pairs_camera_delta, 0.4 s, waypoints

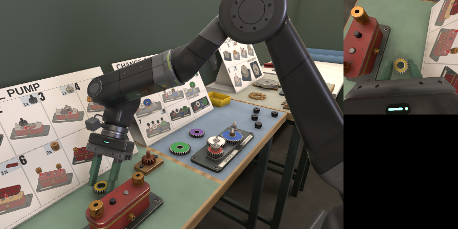R -179 176 606, -22 97 -10, -93 -18 32, 43. Camera 442, -1 -91 -42

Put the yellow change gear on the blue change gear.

position x=+74 y=-65 z=+18 rotation rx=+17.0 ry=-31.1 rz=-7.5 grip=-10
